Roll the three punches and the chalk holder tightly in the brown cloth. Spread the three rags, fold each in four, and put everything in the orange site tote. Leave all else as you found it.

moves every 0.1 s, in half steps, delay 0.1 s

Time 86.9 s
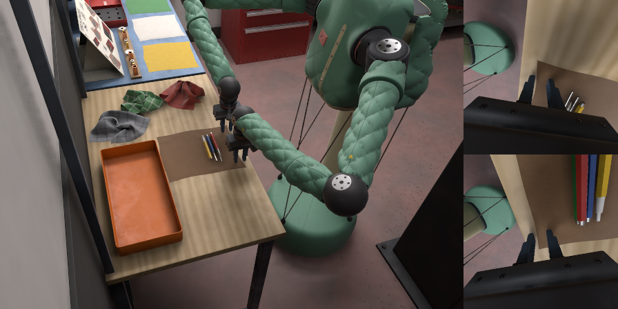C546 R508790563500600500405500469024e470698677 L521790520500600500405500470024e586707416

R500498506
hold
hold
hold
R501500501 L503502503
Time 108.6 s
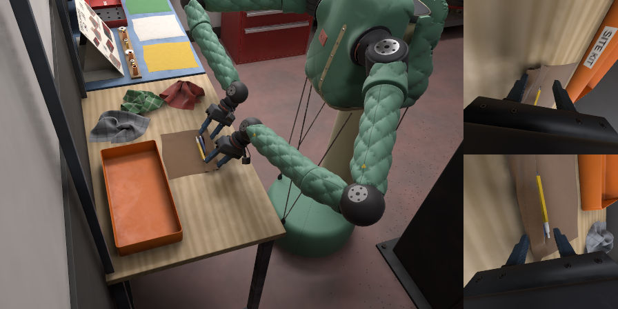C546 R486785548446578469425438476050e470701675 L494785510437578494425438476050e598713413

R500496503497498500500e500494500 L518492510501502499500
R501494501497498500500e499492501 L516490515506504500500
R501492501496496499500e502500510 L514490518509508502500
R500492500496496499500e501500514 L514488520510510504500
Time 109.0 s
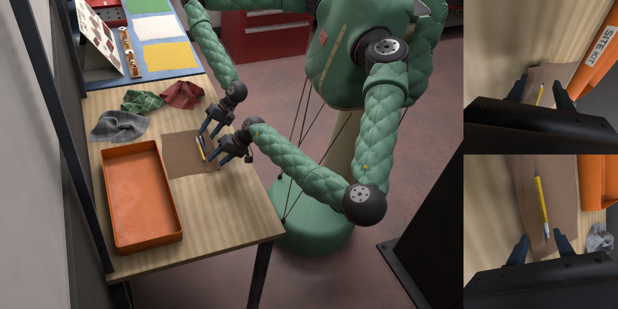C546 R486785548447578467425438476050e470700676 L497784512438578497425439476050e600713412

R499492501496496499500 L511486523510510504500
R499490501496496499500 L506490524509508502500
R499490501 L503494524506506503500
R497492500499498499500 L497496524504502501500e481502507
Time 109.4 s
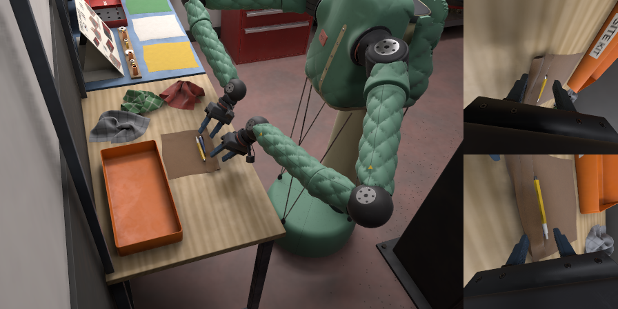C546 R486783547449577463425438476050e471700678 L498782516436577506425439476050e603712411

R496492499499498499500 L494498524
R494492500 L491498525
R496494499 L493498523
R496494499 L493498523
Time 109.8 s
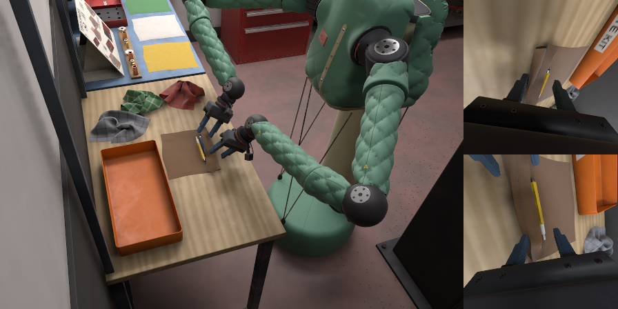C546 R485782547450577462425439475050e471699679 L497782520436576508425439476050e599713413

R496494499 L494498522
R497496500 L493498520
R497496500 L492498517
L489500512
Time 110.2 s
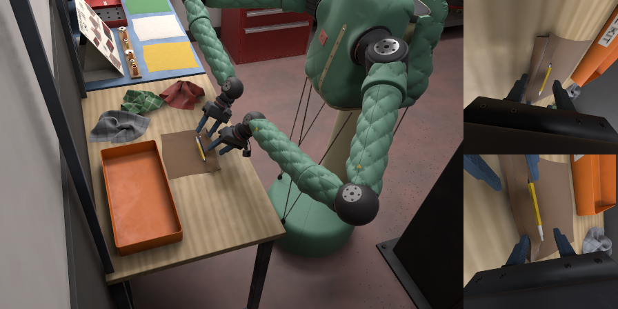C546 R483782546450577462425439475050e471698679 L495782524436576508425439476050e595715415

R499496501 L486498504
R499498501 L489498501
L493498499
hold
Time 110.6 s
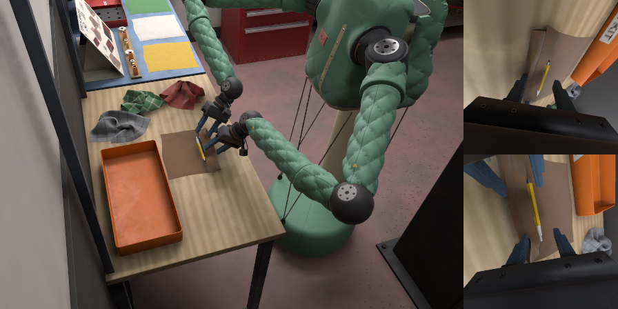C546 R483781546450577462425439475050e471698679 L493783525436576508425439476050e592716416

hold
hold
R500498503 L500496503
R499498501500500497500 L496498502500500497500
R494500500501502493500 L492498500501500493500
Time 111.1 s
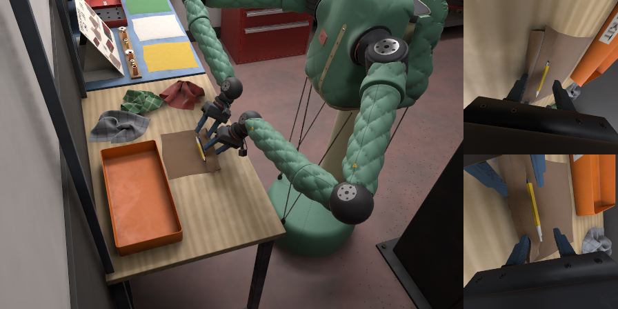C546 R483782546450577462425439475050e471698679 L492783525436576508425439476050e592716416

R493502499502502491500 L489500498504500490500
R490502499504500490500 L489500498504502490500
R490502499504500487500 L489498498502502489500
R490502499505500486500 L486498498504500487500e475478504
